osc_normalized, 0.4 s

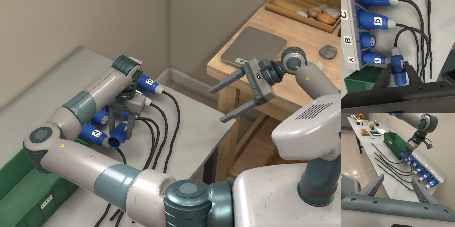R 587 120 946, -9 80 -59, 95 24 18, 98. L 585 433 824, -7 14 -99, -33 -94 -11, 48. Camera -478 281 2072, 68 -1 -74, -2 -100 -1

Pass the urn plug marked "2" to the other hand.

[0.068, 0.339, -0.272, -0.094, -0.250, 0.307, -0.18, -0.094, -0.296, -0.030, -0.330, -0.023, -0.251, 0.40]
